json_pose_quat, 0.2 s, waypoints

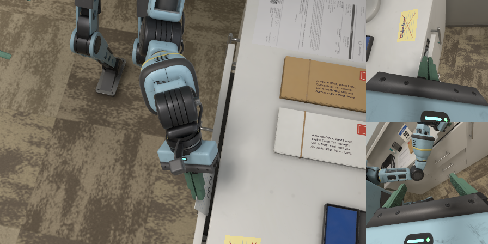R 433 -22 225, -7 84 -54, 90 -19 -40, 110. L 651 389 46, 56 33 -76, 0 -92 -40, 2. Camera 841 394 945, -35 -7 -93, -19 98 0
{"right": {"position": [0.433, -0.022, 0.225], "rotation": [0.420, -0.737, -0.479, -0.228], "gripper": 0.110}, "left": {"position": [0.651, 0.389, 0.046], "rotation": [0.194, -0.936, 0.060, -0.289], "gripper": 0.002}}

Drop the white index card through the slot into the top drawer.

{"left": {"position": [0.651, 0.401, 0.019], "rotation": [0.198, -0.934, 0.056, -0.292], "gripper": 0.004}}
